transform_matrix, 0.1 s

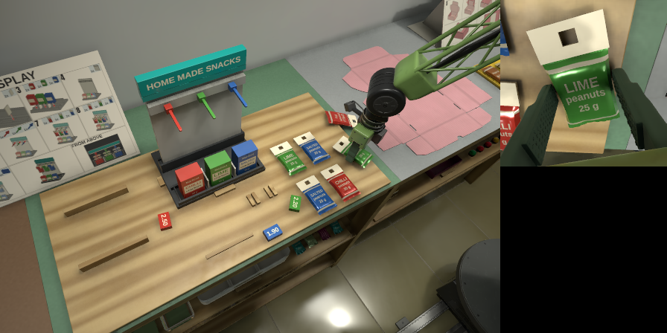R 844 -99 31, 0 -1 -100, -50 -87 1, 59. Base. Camera 1066 561 806, 8 -57 -82, -98 -21 5
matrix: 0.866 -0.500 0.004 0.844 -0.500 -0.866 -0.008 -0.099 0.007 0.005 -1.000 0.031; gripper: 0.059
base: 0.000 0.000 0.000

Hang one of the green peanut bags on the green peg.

matrix: 0.854 -0.516 0.065 0.865 -0.513 -0.857 -0.060 -0.087 0.087 0.018 -0.996 0.053; gripper: 0.053
